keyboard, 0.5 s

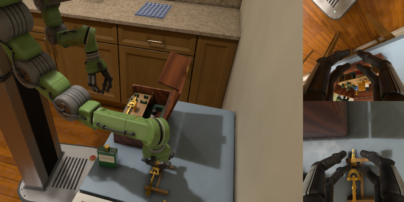R 50 758 624, 9 93 35, 96 0 -27, 30, tips 18 -23 147, 18 23 147, -18 13 144, -18 -13 144. L -203 685 970, 23 94 -27, 75 1 66, 13, tips 18 15 146, 18 -14 146, -18 -14 146, -18 14 146. Base. Camera 1570, 2 61 79, 100 -3 0

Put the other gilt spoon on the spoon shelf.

R> a1 r15 w1 q1 middle 0 -2 -3 ring 0 3 -3
